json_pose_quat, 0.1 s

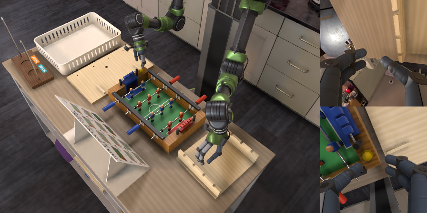R 453 -151 1003, 0 -3 -100, -34 -94 3, 39, tips 0 -29 145, 12 28 146, -12 28 146. L 675 510 1048, 58 9 -81, -76 41 -50, 25, tips 0 21 145, 12 -21 147, -12 -21 146. Base. Camera 1174 755 2056, -43 -45 -78, -73 69 1
{"right": {"position": [0.453, -0.151, 1.003], "rotation": [0.013, 0.985, -0.172, 0.000], "gripper": 0.039, "thumb": [0.000, -0.029, 0.145], "index": [0.012, 0.028, 0.146], "middle": [-0.012, 0.028, 0.146]}, "left": {"position": [0.675, 0.510, 1.048], "rotation": [0.281, -0.526, 0.793, -0.128], "gripper": 0.025, "thumb": [0.000, 0.021, 0.145], "index": [0.012, -0.021, 0.147], "middle": [-0.012, -0.021, 0.146]}, "base": [0.000, 0.000, 0.000]}

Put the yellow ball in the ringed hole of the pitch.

{"right": {"position": [0.434, -0.198, 1.046], "rotation": [0.012, 0.973, -0.231, 0.014], "gripper": 0.040}, "left": {"position": [0.674, 0.510, 1.049], "middle": [-0.012, -0.021, 0.147]}}
